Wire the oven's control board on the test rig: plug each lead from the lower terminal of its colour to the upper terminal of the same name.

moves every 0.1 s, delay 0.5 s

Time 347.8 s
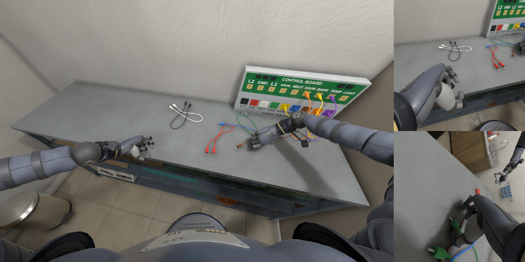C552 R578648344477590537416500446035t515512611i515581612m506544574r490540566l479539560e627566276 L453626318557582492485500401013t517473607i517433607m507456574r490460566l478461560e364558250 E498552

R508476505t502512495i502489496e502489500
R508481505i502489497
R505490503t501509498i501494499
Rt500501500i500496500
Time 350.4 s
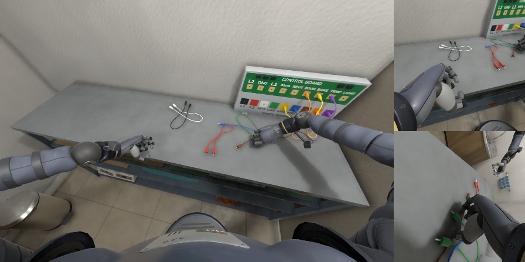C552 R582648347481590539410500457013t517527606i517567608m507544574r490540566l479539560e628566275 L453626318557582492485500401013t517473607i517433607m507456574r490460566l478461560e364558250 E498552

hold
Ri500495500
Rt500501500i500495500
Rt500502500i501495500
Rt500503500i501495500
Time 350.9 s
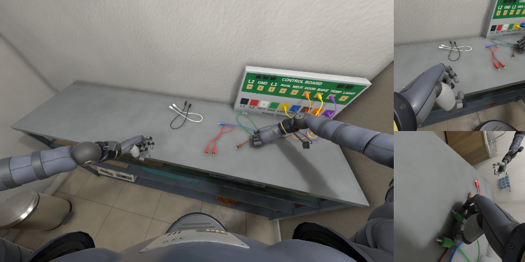C552 R582648347481590539410500456010t517529606i517565608m507544574r490540566l479539560e627567275 L453626318557582492485500401013t517473607i517433607m507456574r490460566l478461560e364558250 E498552

Rt500502500i499500500
Rt500501499i500498498l500500499
Rt501504497i501495496m500500497r500500497l500500498
Rt501506496i502492495l501500497
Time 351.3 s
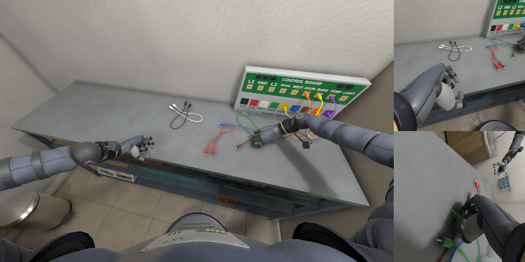C552 R582648347481590539410500456004t518532606i518560608m507544574r490540566l479539560e627567275 L453626318557582492485500401013t517473607i517433607m507456574r490460566l478461560e364558250 E498552

Ri501493496m500500497r500500497
Rt500507496i501492496m500500497r500500497l501501497
Rm500500497
Rm500500497r500500497l500500498
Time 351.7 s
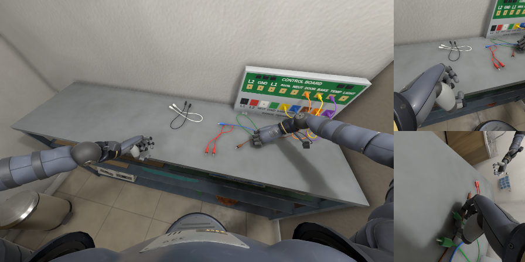C552 R582648347481590539410500456003t518533606i518558608m507544574r490540566l479539559e627567275 L453626318557582492485500401013t517473607i517433607m507456574r490460566l478461560e364558250 E498552

R500500500500501500500m500500497r500500497l500500498
R500498500500505500500e503495497
R500496499500509500500m500500497r500501497l500501498e506493492
R497494499500513500500e507493490
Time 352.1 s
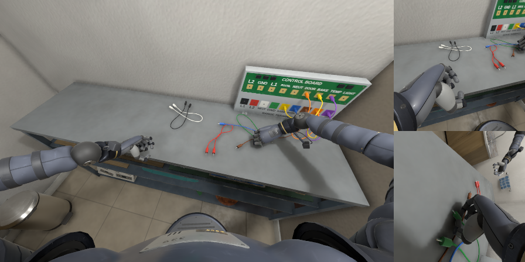C552 R582648347481590539410500456002t518533606i518558608m507544570r490540562l479539556e627567275 L453626318557582492485500401013t517473607i517433607m507456574r490460566l478461560e364558250 E498552

R495494499500516500500e507493489
R492494500500518500500m500501498r500501499l500501499
R490495500500518500500
R487496500500518500500
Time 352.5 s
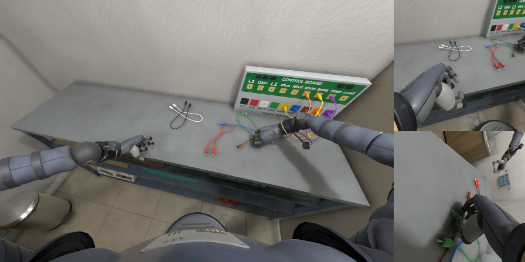C552 R582648347483590540408500461002t518533606i518558608m507544566r490540559l479540553e628566275 L453626318557582491485500401013t517473607i517433607m507456574r490460566l478461560e364558250 E498552

R486496501501519500500r499501499
R483497502501519500500
R483497502500518500500
R485498503500515500500e495484514
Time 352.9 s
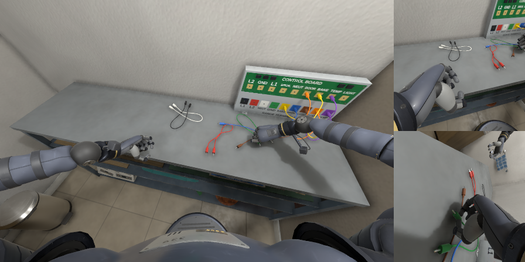C552 R580645347492590542402500481002t518533606i518558608m507544564r490541557l479541552e631563270 L452626318557582492485500401013t517473607i517433607m507456574r490460566l478461560e364558250 E498552

R488498503500512501500e494484515
R490499502500510501500e495490511
R489500501499510500500
R487500503500513500500
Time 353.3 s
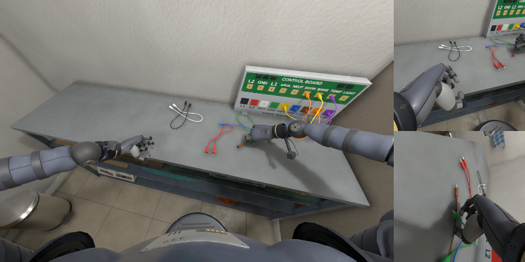C552 R574644348506590543401501512003t518533606i518558608m507545563r490542556l478541551e632560269 L452626318557582492485500401013t517473607i517433607m507456574r490460566l478461560e364558250 E498552

R485500506500516500500
R485500508500518500500
R485500510501518500500
R485502510501519500500
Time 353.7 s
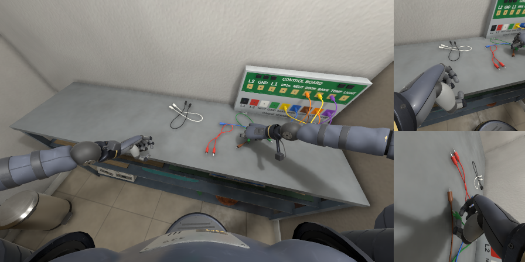C552 R569643349513590542404500528003t518533606i518558608m507545563r490542556l478541551e630554274 L453626318557582491485500401013t517473607i517433607m507456574r490460566l478461560e364558250 E498552

R486502510501519500500
R487503509501519500500
R489503508500519500500
R491504507500519500500
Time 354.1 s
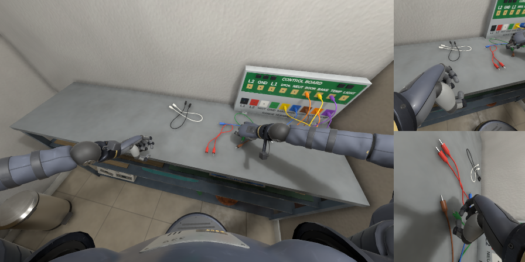C552 R564643351521590538412501547003t518533606i518558608m507545563r490542556l478541551e628562276 L452626318557582492485500401013t517473607i517433607m507456574r490460566l478461560e364558250 E498552

R493504506500518500500
R495505504500515500500
R497504502501513500500e489507509
R499504501501511500500
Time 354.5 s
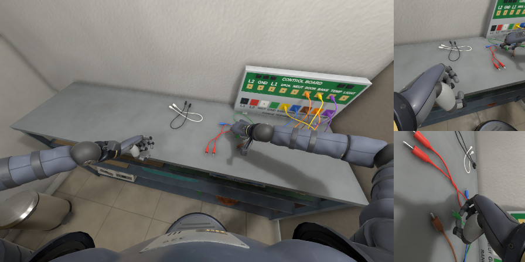C552 R558645355531590530430500572003t518533606i518558608m507545563r490542556l478541551e623571281 L453626318557582492485500401013t517473607i517433607m507456574r490460566l478461560e364558250 E498552

R500504500500508500500t499506497i501493497r500501500
Rt500502499i501497499
R500500500500501500500t500499500i500501500r500499500
Rt501498500i500502500r500499500
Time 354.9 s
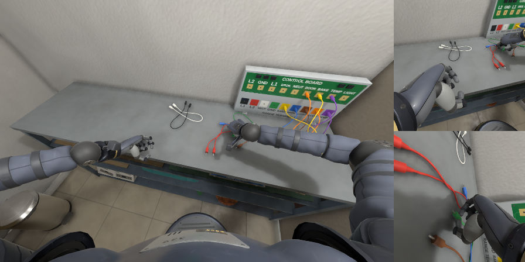C552 R555646357537590522448500586003t518533606i518558608m507545563r490542556l478541551e616577286 L453626318557582492485500401013t517473607i517433607m507456574r490460566l478461560e364558250 E498552

R499500500t500496500i499504500
Rt500495500i499505499
Rt499494501i499507500m500499505r500499502l500499503
Rt499497500m500498507r500499506
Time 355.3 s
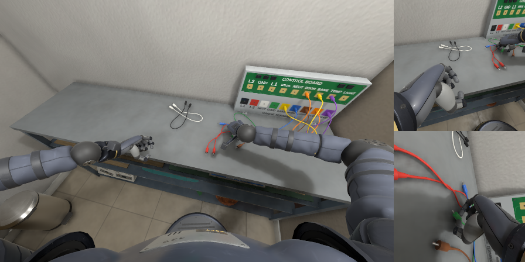C552 R555648357540590518459500591003t518534606i518558608m507545563r490543556l478541551e614579288 L453626318557582492485500401013t517473607i517433607m507456574r490460566l478461560e364558250 E498552

Rm500499508r500499505l501497504
Ri500501500m500500506l501499505
R501499500m500500504r500500502
R502495500498500503500m500500503r500500502
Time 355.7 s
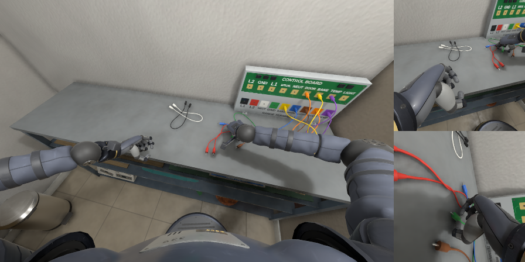C552 R555648357540590518459499591009t518530606i518562608m507545563r490542556l478541551e613579288 L453626318557582492485500401013t517473607i517433607m507456574r490460566l478461560e364558250 E498552

R502491501496499508500r500500502l500500502
R503490502494499512500r500500502
R505492502493499515500r500500502
R506492502492498517500r500500502
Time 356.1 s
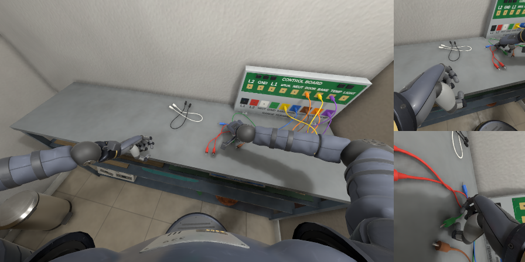C552 R555648357540590518459500591014t517526606i517567608m507543572r490540562l479539557e613579288 L453626318557582492485500401013t517473607i517433607m507456574r490460566l478461560e364558250 E498552

R506493503492498517500
R505493503492498517500
R505494503492498517500
R506494503491498517500
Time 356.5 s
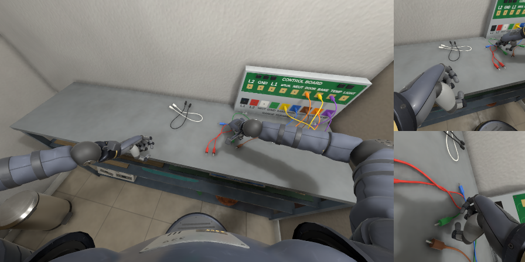C552 R556645357528595512458500591014t517526606i517567608m507543574r490540564l478539559e617577287 L453626318557582492485500401013t517473607i517433607m507456574r490460566l478461560e364558250 E498552

R506495503491499517500
R506495503491499517500
R506495504491499517500
R506496504491498517500
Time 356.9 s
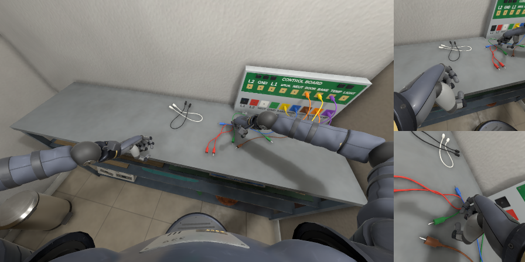C552 R557642358503600501455500589014t517526606i517567608m507543574r490540566l478539560e622572282 L453626318557582492485500401013t517473607i517433607m507456574r490460566l478461560e364558250 E498552

R505497503491498516500
R504497502492498514500
R503497502493498513500
R503497502495499510500
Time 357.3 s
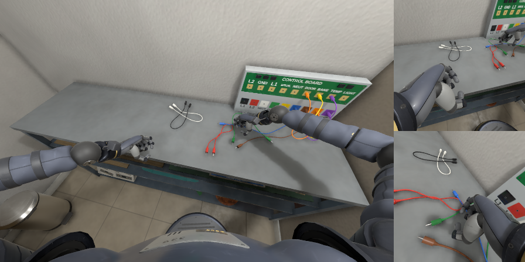C552 R559640359478597488454500589014t517526606i517567608m507543574r490540566l478539560e623570280 L453626318557582492485500401013t517473607i517433607m507456574r490460566l478461560e364558250 E498552

R503498501496500507500
R501499500498500504500
hold
hold
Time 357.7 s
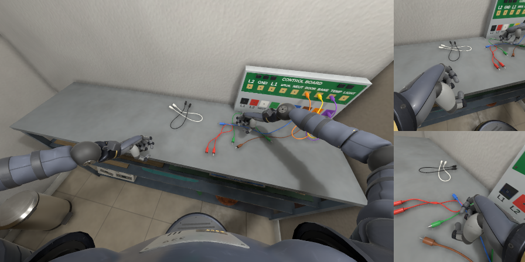C552 R560638360458588476451500587014t517526606i517567608m507543574r490540566l478539560e622574280 L452626318557582492485500401013t517473607i517433607m507456574r490460566l478461560e364558250 E498552

hold
hold
R499497501500496500500
R498494501500493500500e495497509
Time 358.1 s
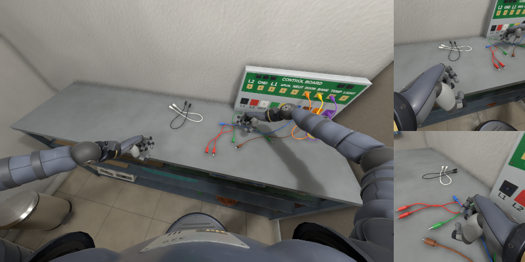C552 R561637361450582472451500587014t517526606i517567608m507543574r490540566l478539560e620577281 L452626318557582492485500401013t517473607i517433607m507456574r490460566l478461560e364558250 E498552

R496494502500490500500e491497514
R495495502500487500500
R494496501500484500500
R493497501499483500500
R493497501499483500500
R493499500500483500500
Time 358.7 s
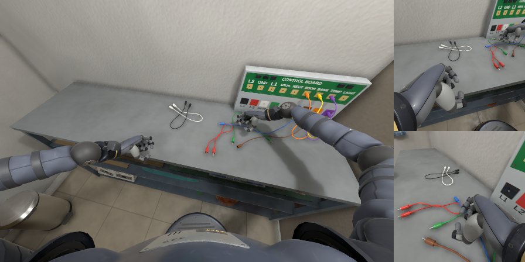C552 R560636361452582470446500584014t517526606i517567608m507543574r490540566l478539560e619577283 L452626318557582492485500401013t517473607i517433607m507456574r490460566l478461560e364558250 E498552

R493500499500483500500
R493502498500483500500
R494503497500484500500
R495503497500486499500
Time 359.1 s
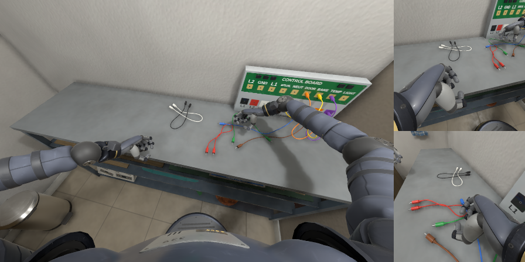C552 R558634361459582460429500571014t517526606i517567608m507543574r490540566l478539560e613578290 L452626318557582492485500401013t517473607i517433607m507456574r490460566l478461560e364558250 E498552

R496504497500489499500
R497504497500491500500
R498504497500493500500
R498505497500496500500
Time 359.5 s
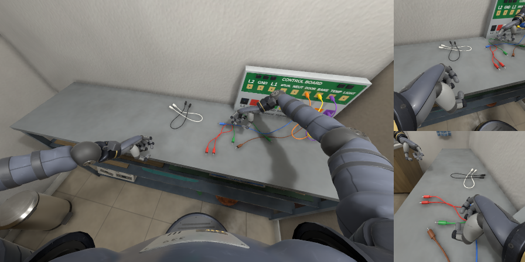C552 R556634360470582451414500551014t517526606i517567608m507543574r490540566l478539560e602578299 L453626318557582492485500401013t517473607i517433607m507456574r490460566l478461560e364558250 E498552

R499504497
hold
hold
hold
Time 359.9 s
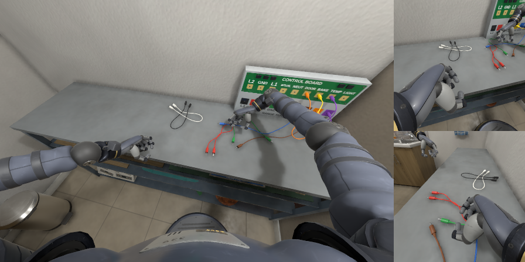C552 R554636359480582446406500535014t517526606i517567608m507543574r490540566l478539560e595578304 L453626318557582492485500401013t517473607i517433607m507456574r490460566l478461560e364558250 E498552

hold
R497507494
R495514487
R495517483
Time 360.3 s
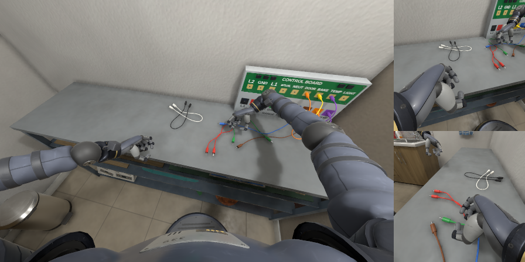C552 R554637358482582445405500531014t517526606i517567608m507543574r490540566l478539560e593579304 L453626318557582491485500401013t517473607i517433607m507456574r490460566l478461560e364558250 E498552

R495515484500500500500e512505491
R496514487
R496512490
R498510494
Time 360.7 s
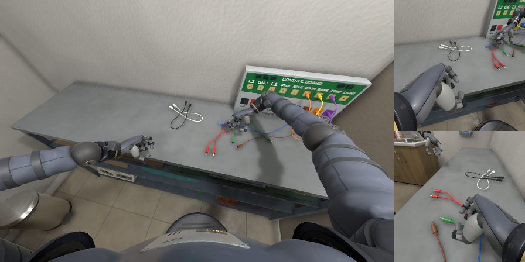C552 R553638357482582446405500531014t517526606i517567608m507543574r490540566l478539560e594580303 L453626318557582491485500401013t517473607i517433607m507456574r490460566l478461560e364558250 E498552

R499508496
hold
R500502499
hold
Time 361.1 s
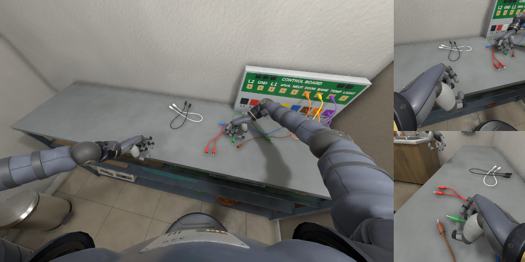C552 R551646350482582445405500531014t517526606i517567608m507543574r490540566l478539560e599583299 L453626318557582492485500401013t517473607i517433607m507456574r490460566l478461560e364558250 E498552

Rt500505500i500495500
hold
R500500500i501495500
Ri501495500
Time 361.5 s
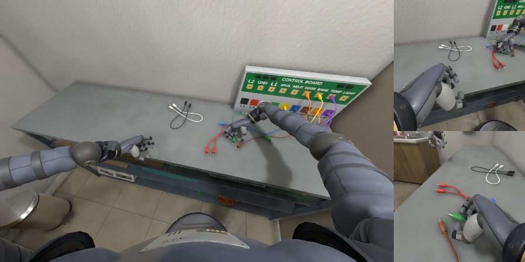C552 R550649348482582446405500531014t517526606i517567608m507543574r490540566l478539560e599584298 L453626318557582492485500401013t517473607i517433607m507456574r490460566l478461560e364558250 E498552

Rt501501500i501495500
Rt500502500i500495500
Rt500503500i500495500
Rt500500499i500499500
